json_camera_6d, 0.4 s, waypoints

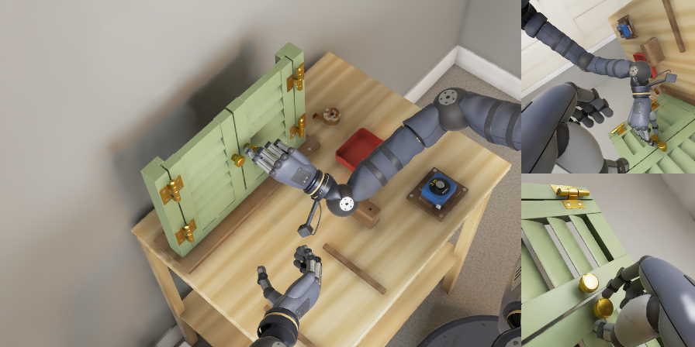R -13 -48 1539, -73 -54 41, -40 -13 -90, 16, tips 12 27 124, 18 70 126, 6 45 69, -10 42 62, -22 41 55. L 37 170 1280, -37 -57 73, -93 20 -31, 55, tips 15 -11 124, 21 -82 125, 4 -82 125, -13 -83 121, -28 -84 109. Base. Camera 1481, -7 -54 -84
{"right": {"position": [-0.013, -0.048, 1.539], "rotation": [-0.547, 0.829, 0.121, -0.404, -0.135, -0.905], "gripper": 0.016, "thumb": [0.012, 0.027, 0.124], "index": [0.018, 0.070, 0.126], "middle": [0.006, 0.045, 0.069], "ring": [-0.010, 0.042, 0.062], "little": [-0.022, 0.041, 0.055]}, "left": {"position": [0.037, 0.170, 1.280], "rotation": [-0.027, 0.796, 0.605, -0.929, 0.203, -0.308], "gripper": 0.055, "thumb": [0.015, -0.011, 0.124], "index": [0.021, -0.082, 0.125], "middle": [0.004, -0.082, 0.125], "ring": [-0.013, -0.083, 0.121], "little": [-0.028, -0.084, 0.109]}, "base": [0.000, 0.000, 0.000]}

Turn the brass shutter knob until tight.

{"right": {"position": [-0.013, -0.048, 1.539], "rotation": [-0.547, 0.828, 0.120, -0.403, -0.135, -0.905], "gripper": 0.000, "thumb": [0.005, 0.041, 0.123], "index": [0.027, 0.055, 0.123], "middle": [0.006, 0.045, 0.068], "ring": [-0.010, 0.042, 0.062], "little": [-0.022, 0.041, 0.055]}, "left": {"position": [0.038, 0.169, 1.280], "rotation": [-0.027, 0.796, 0.605, -0.929, 0.203, -0.309], "gripper": 0.055, "thumb": [0.015, -0.011, 0.124], "index": [0.021, -0.081, 0.125], "middle": [0.004, -0.082, 0.125], "ring": [-0.013, -0.083, 0.121], "little": [-0.028, -0.085, 0.109]}, "base": [0.000, 0.000, 0.000]}
